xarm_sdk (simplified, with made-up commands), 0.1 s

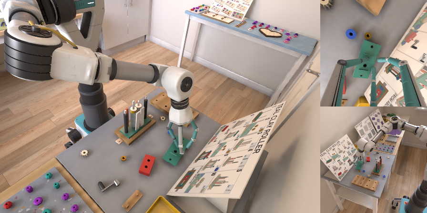R 690 -43 33, 28 0 -96, 96 0 28, 29, tips 0 -22 201, 17 10 199, -18 10 200. Base. Camera 835 -450 637, -41 60 -69, 76 64 10
arm.set_servo_cartesian([689.8, -43.2, 32.5, 164.0, 0.1, 89.8])
arm.set_gripper_position(139)
arm.move_thumb(0.0, -21.9, 200.5)
arm.move_index(17.0, 10.2, 199.1)
arm.move_middle(-17.6, 10.3, 199.7)
base.move(0.0, 0.0, 0.0)

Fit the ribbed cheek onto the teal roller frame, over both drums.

arm.set_servo_cartesian([691.3, -42.7, 40.7, 168.2, 0.2, 89.8])
arm.move_thumb(0.0, -22.6, 200.7)
arm.move_index(16.7, 10.2, 199.0)
arm.move_middle(-17.6, 9.8, 199.2)
base.move(0.0, 0.1, 0.0)
